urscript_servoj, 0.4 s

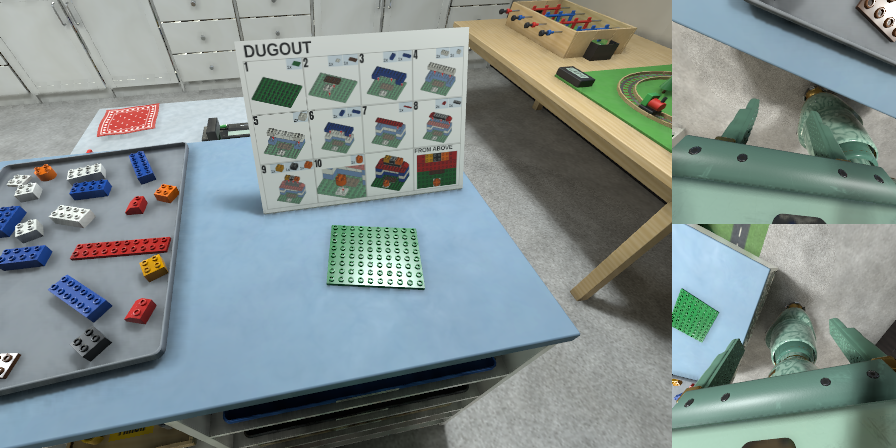R joints 158 75 -99 129 -112 148 -141, 338 -322 296, 0 0 -100, -63 -78 0, 110. L joints 102 139 -95 137 116 -99 50, 186 509 60, 0 0 -100, 37 -93 0, 62. Torso joints 180. Base. Head 2 48. Camera 219 3 449, 67 2 -75, 3 -100 0
servoj([2.7554, 1.3160, -1.7218, 2.2490, -1.9599, 2.5808, -2.4557]) # right
rq_move(0) # right
servoj([1.7810, 2.4322, -1.6634, 2.3883, 2.0317, -1.7238, 0.8704]) # left
rq_move(111) # left
set_torso([0.180])
set_base([0.000, 0.000, 0.0000])
set_head([0.0347, 0.8420])

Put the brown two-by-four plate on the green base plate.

servoj([2.7550, 1.3152, -1.7224, 2.2486, -1.9604, 2.5808, -2.4559]) # right
set_base([-0.002, 0.032, -0.2079])
